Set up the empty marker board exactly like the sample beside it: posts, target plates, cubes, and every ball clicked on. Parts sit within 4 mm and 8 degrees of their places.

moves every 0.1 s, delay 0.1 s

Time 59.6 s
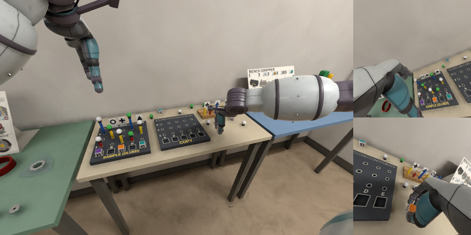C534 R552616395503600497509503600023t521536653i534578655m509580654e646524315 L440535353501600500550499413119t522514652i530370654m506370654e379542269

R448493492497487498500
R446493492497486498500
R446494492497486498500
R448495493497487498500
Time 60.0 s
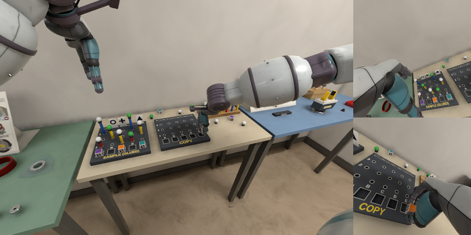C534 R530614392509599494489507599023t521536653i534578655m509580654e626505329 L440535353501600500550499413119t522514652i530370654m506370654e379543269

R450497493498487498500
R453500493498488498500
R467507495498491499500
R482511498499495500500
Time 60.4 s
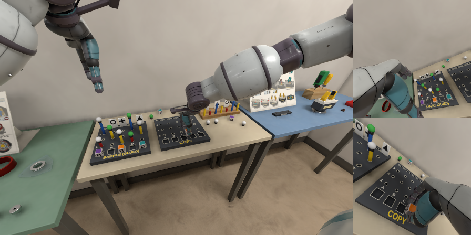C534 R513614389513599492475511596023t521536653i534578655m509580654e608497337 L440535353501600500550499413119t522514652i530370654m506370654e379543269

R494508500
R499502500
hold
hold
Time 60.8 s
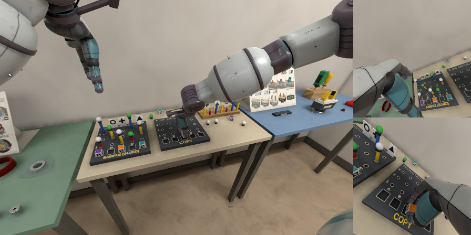C534 R511616389513599492474511596023t521536653i534578655m509580654e605498339 L440535353501600500550499413119t522514652i530370654m506370654e379543269

hold
R500502500501501501500
R500505500501503501500
R500506500501504501500
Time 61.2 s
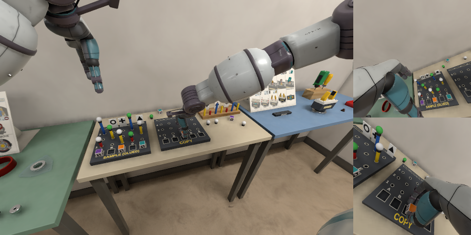C534 R511617389512599493476510597023t521536653i534578655m509580654e606499339 L440535353501600500550499413119t522514652i530370654m506370654e379543269

R500505500501504500500
R500504500
R499504500500501500500
R499503501500500501500
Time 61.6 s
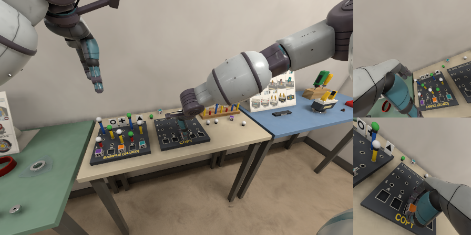C534 R511619389511599493480509597023t521536653i534578655m509580654e604500340 L440535353501600500550499413119t522514652i530370654m506370654e379543269

R499502501502500503500
R501503500504500506500
R504504498505501509500
R505504498505501509500
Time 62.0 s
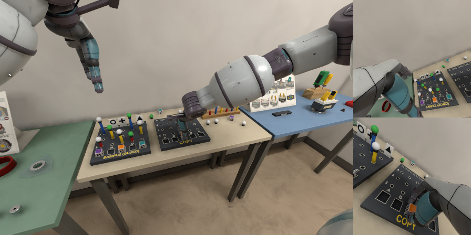C534 R511621389503600498480503598023t521536653i534578655m509580654e610504339 L440535353501600500550499413119t522514652i530370654m506370654e379543269

R503502499503500505500t502510498
hold
hold
hold
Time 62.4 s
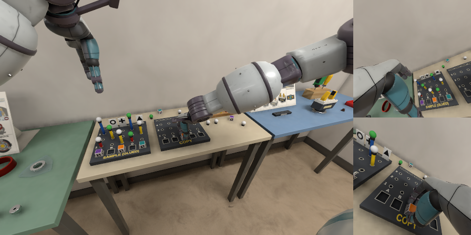C534 R512621389499600501479499598023t521536653i534578655m509580654e614507337 L440535353501600500550499413119t522514652i530370654m506370654e379543269

R500501500t501507498i500496499m500497499
Rt500502500i500499500m500499500
R500501500t500499500i500501500m500501500
hold
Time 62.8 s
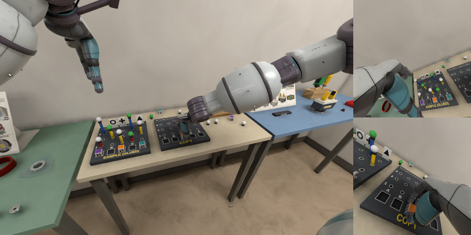C534 R512622389499600501480499598025t521535653i534580655m509581654e614507338 L440535353501600500550499413119t522514652i530370654m506370654e379543269

Rt500499500i500501500m500501500
Ri500501500m500501500
Rt500497500i500504500m500504500
R500498500i500503500m500503500
R502489500i500504500
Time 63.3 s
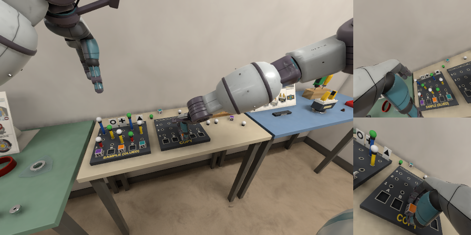C534 R512621389499600501480499598031t521532653i534583655m509584654e614507337 L440535353501600500550499413119t522514652i530370654m506370654e379543269

R506480503500501501500i500502500
R520480512500503500500t500497500i500504500m500503500
R535486521500505500500
R543492526499506500500
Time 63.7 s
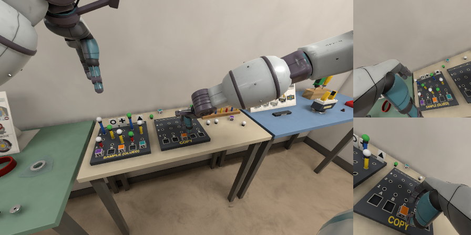C534 R522613395498600501485499599038t521529653i534587655m509587654e622507332 L440535353501600500550499413119t522514652i530370654m506370654e379543269

R546496528499507500500
R546498529500507500500
R546499528500507499500
R546500528500507499500
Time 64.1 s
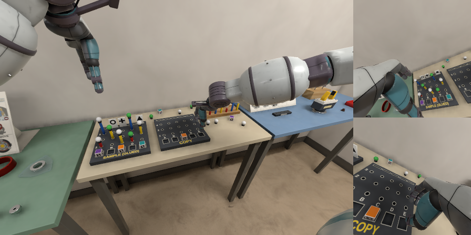C534 R542613407498600500495500600038t521529653i534588655m509587654e634513324 L440535353501600500550499413119t522514652i530370654m506370654e379543269

R545500528501507499500
R545501528501507499500
R545500528500507499500
R546500528500507500500
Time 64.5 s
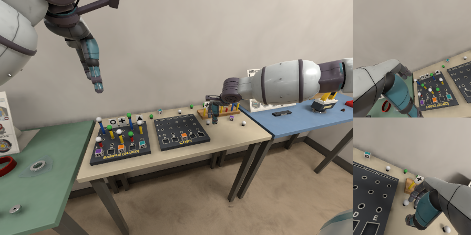C534 R560613418499600500504500600038t521529653i534588655m509587654e642519319 L440535353501600500550499413119t522514652i530370654m506370654e379543269

R546500528500507500500
R546501527500507499500
R545502527501507499500
R543505527501507499500
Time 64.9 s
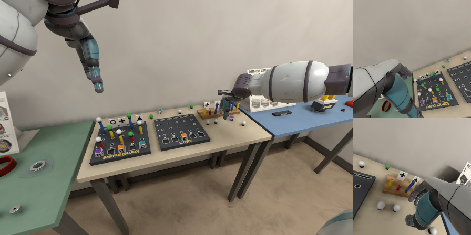C534 R580613430498600500514500599038t521529653i534588655m509588654e645523316 L440535353501600500550500413119t522514652i530370654m506370654e379543269

R540508525500506499500
R527512517500504499500
R513515508
R504511502501501500500
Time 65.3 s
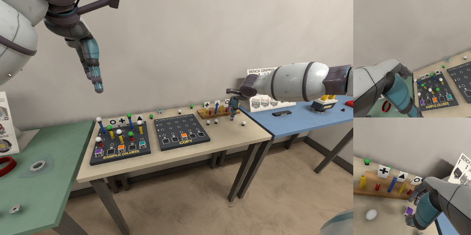C534 R592618437499600499520501598038t521529653i534588655m509588654e643523318 L440535353501600500550499413119t522514652i530370654m506370654e379543269

hold
hold
hold
R500506500
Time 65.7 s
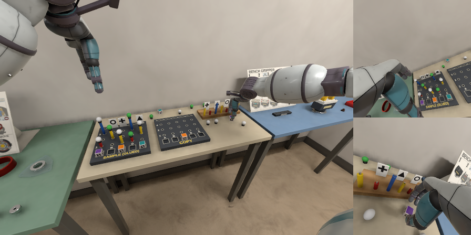C534 R593619437499600500521500598038t521529653i534588655m509588654e643524318 L440535353501600500550499413119t522514652i530370654m506370654e379543269

R500512501t501503500i500497500m500499500
R500514501t501506500i500494500m500496500
R500512500i500494500
R500507499t500505500i500494500m500496500
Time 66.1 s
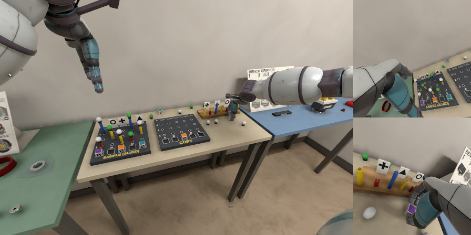C534 R593625437499600500521500598028t522534653i534582655m509584654e642523320 L440535353501600500550499413119t522514652i530370654m506370654e379543269

Rt500504500i500494500m500496500
Ri500494500m500496501
Rt500499500i499499499m500496500
Rt500502500i499497499m500500499
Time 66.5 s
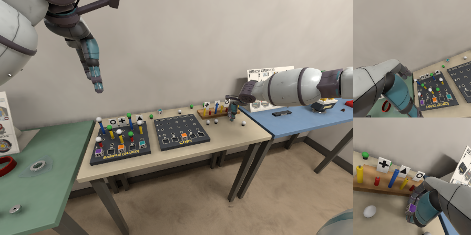C534 R593625437499600500521500598025t521534654i534578655m509580655e642524320 L440535353501600500550499413119t522514652i530370654m506370654e379543269

R500498500t501507498i499495499m500499499
R498489499t501512497i499494499m500498499
R493478497500499499500t501513497i499493498m500496499
R479473489500497499500t501511498
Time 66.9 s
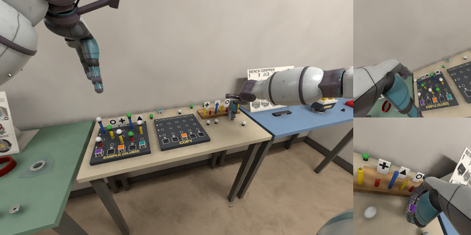C534 R590619436500600500520500598023t521536653i534578655m509581654e643523319 L440535353501600500550499413119t522514652i530370654m506370654e379543269

R465475482499495499500
R457482477498495499500t502511497m499495498
R453489476498494499500
R451494475498493499500
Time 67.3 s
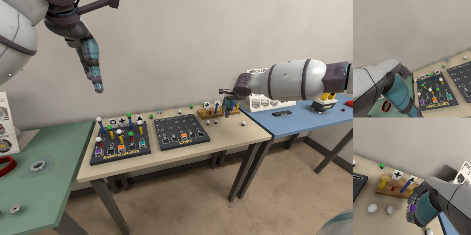C534 R571612426501600499511501599022t521536653i534578655m509580654e642519319 L440535353501600500550499413119t522514652i530370654m506370654e379543269

R451496475497493498500
R451497475497494499500
R451497474498494499500
R451497474498493499500
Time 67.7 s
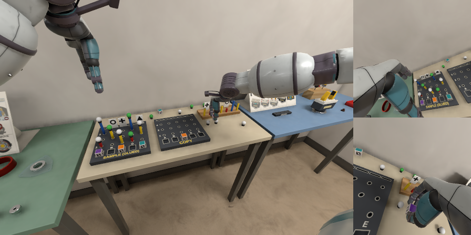C534 R553610417503600496503503600022t521536653i534578655m509580654e633510324 L440535353501600500550499413119t522514652i530370654m506370654e379543269

R452498474498493499500
R452497475498494499500
R452498475498494499500
R451497475498493499500
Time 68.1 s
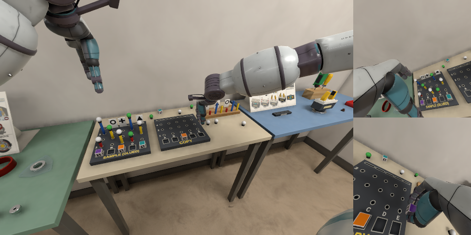C534 R532609406506600495494506600022t521536653i534578655m509580654e621502331 L440535353501600500550499413119t522514652i530370654m506370654e379543269

R451497474498493499500
R451497475499494499500
R451498475499494499500
R452500475498493499500
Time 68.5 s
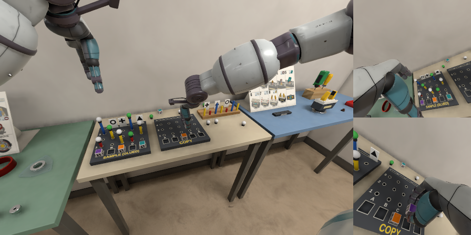C534 R510608395509599494484508598022t521536653i534578655m509580654e605495337 L440535353501600500550499413119t522514652i530370654m506370654e379543269

R452502475498493499500
R454508476499494499500
R459514478499495499500e467510516
R473519486499496499500e485522515
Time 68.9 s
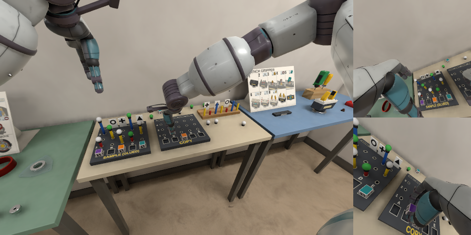C534 R491611384512599493475510596022t521536653i534578655m509580654e587493344 L440535353501600500550499413119t522514652i530370654m506370654e379543269

R489520494e493521511
R498513499
hold
hold
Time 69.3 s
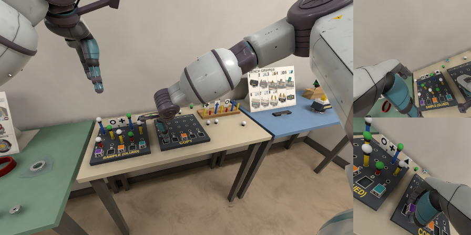C534 R487617382513599492474511596022t521536653i534578655m509580654e585499346 L440535353501600500550499413119t522514652i530370654m506370654e378543269

hold
R499501500500501501500
R499502500501503502500
R500502500501504502500
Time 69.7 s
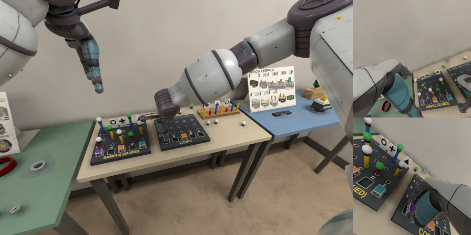C534 R487617382511599493476510597022t521536653i534578655m509580654e585499347 L440535353501600500550499413119t522514652i530370654m506370654e379543269

R500502499501504501500
R499502499501504501500
R499502500501503501500
R500501500501502500500
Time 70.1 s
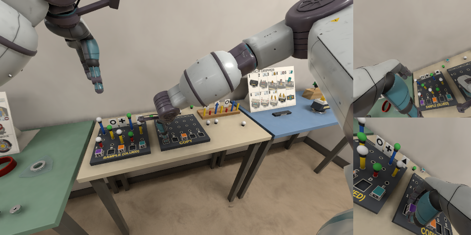C534 R487618382509599494481508598022t521536653i534578655m509580654e585500347 L440535354501600500550499413119t522514652i530370654m506370654e379543269

hold
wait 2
R500501500
R500502501
R500503501
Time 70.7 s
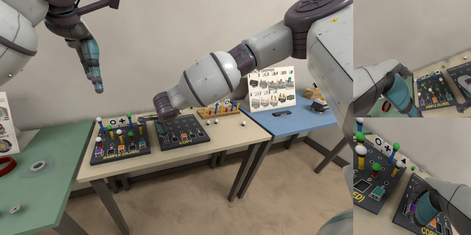C534 R487619382509599494482508598022t521536653i534578655m509580654e584500347 L440535353501600500550499413119t522514652i530370654m506370654e379543269

R499503501
R499503500
R498502501501501502500
R499502500503501505500
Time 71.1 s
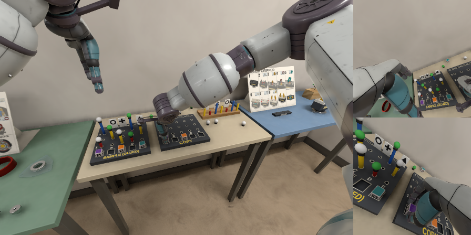C534 R487620383509599494482507598022t521536653i534578655m509580654e584501348 L440535353501600500550499413119t522514652i530370654m506370654e379543269

R503504499505500507500
R505505498505500509500
R504504498504500508500
hold
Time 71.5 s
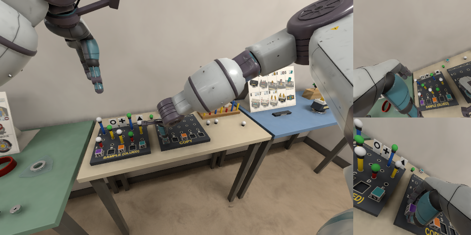C534 R487622383498600501482499598022t521536653i534578655m509580654e591506347 L440535353501600500550499413119t522514652i530370654m506370654e379543269

hold
hold
Rt502510498m500497499
R500501500t501504499i500497499m500499499
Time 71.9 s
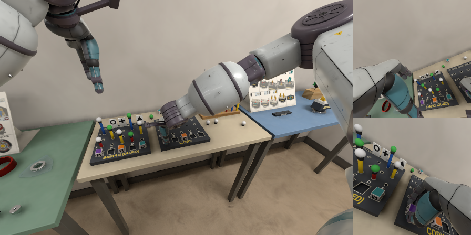C534 R487622382496600502482498598023t521536653i534578655m509580654e592506347 L440535353501600500550499413119t522514652i530370654m506370654e379543269

Rt500499500i500501500m499500500
Rm500501500
Ri500501500
Rt500499500i500501500m500501500
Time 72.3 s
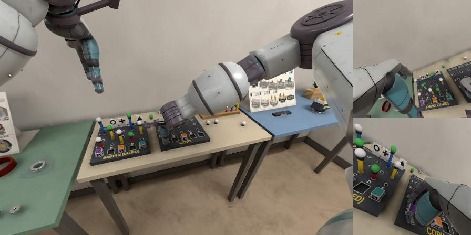C534 R487622382496600502482498598026t521534653i534579655m509582654e591506347 L440535353501600500550499413119t522514652i530370654m506370654e379543269

Rt500498500i500502500m500502500
R500499500t500495500i500504500m500504500
R500489501t500495500i500503500m500503500
R500477504500502500500t500498500m500501500
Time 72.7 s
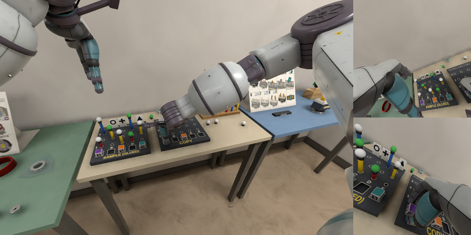C534 R487620382496600502482498598033t520530653i534583655m509585654e592505347 L440535353501600500550499413119t522514652i530370654m506370654e379543269

R498470517500508499500t501498500i500505500m500503500
R496471530499514499500
R494475538499517499500m500502500
R494479541499518498500
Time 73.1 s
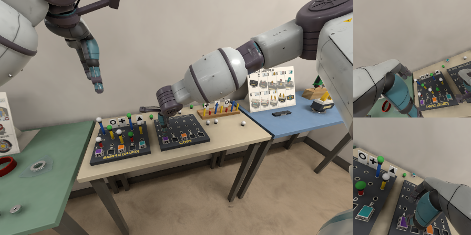C534 R486608394497600501500499600038t521529653i534587655m509588654e587499346 L440535354501600500550500413119t522514652i530370654m506370654e379543269

R493481542500519498500e477505508
R494482541500519498500e479514510
R496484540500518499500e480516510
R495484537500517499500e478511508
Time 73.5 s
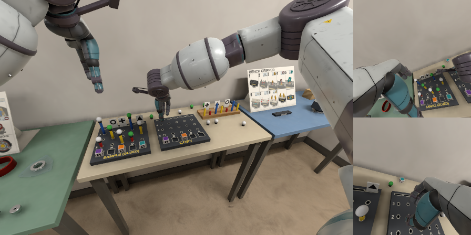C534 R483599413499600500531500595039t521529653i534588655m509588654e578503349 L440535353501600500550499413119t522514652i530370654m506370654e379543269

R496488529500514499500e479507506
R496492520500509499500e485508505
R498496511501504499500e493506503
R500499504501501500500
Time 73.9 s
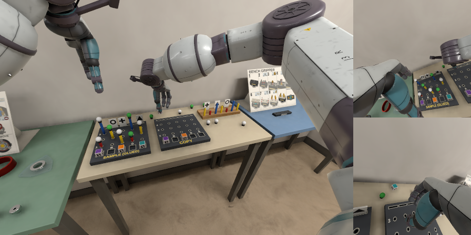C534 R482596421500600500542500591039t521529653i534588655m509588654e572506352 L440535353501600500550499413119t522514652i530370654m506370654e379543269

hold
hold
R501500500
R502500501500501500500 B500500501
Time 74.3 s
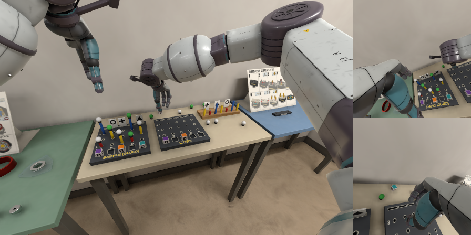C534 R483596421500600500542500591039t521529653i534588655m509588654e572506352 L440535353501600500550499413119t522514652i530370654m506370654e379543269

R506500501 B500500503
R510500501500501500500 B500500506
R513500502500502500500 B500500508
R516500502500502500500 B500500511
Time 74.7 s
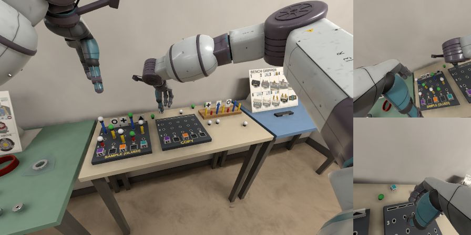C534 R486596422500600500544500590039t521529653i534588655m509588654e575506351 L440535353501600500550499413119t522514652i530370654m506370654e379543269

R520500503500503500500 B500500513
R524500503500503499500 B500500515
R527499503500503499500 B500500516
R530499503500504500500 B500500518
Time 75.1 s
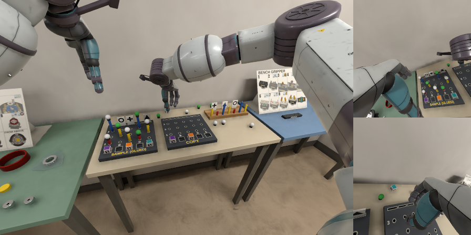C534 R498596423500600500548500588039t521529653i534588655m509588654e583506349 L440535353501600500550499413119t522514652i530370654m506370654e379543270

R531500503500504500500 B500500519
R534501503500504500500e527506494 B500500521
R535500503500504500500 B500500522
R536500502500505500500 B500500523
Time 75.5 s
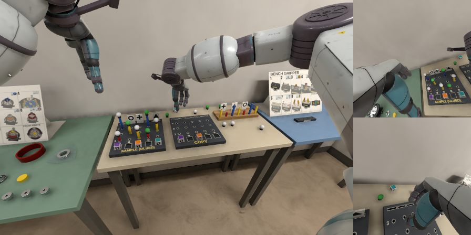C534 R513596424499600500553500585039t521529653i534588655m509588654e595508346 L440535353501600500550499413119t522514652i530370654m506370654e379543270

R537500501500505499500 B500500523
R538500500500505499500 B500500524
R538500499500505500500 B500500524
R538500499500505500500 B500500523
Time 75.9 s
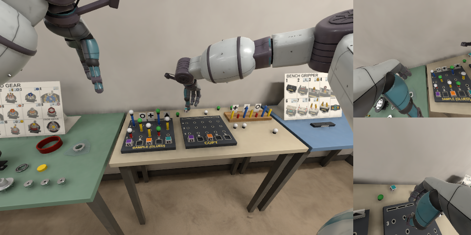C534 R528596424500600500559500581039t521529653i534588655m509588654e606509342 L440535353501600500550499413119t522514652i530370654m506370654e379543269

R537500499500504500500 B500500523
R536500498499504500500 B500500522
R534500497499504499500e525509488 B500500521
R532499497500504499500e522509489 B500500520
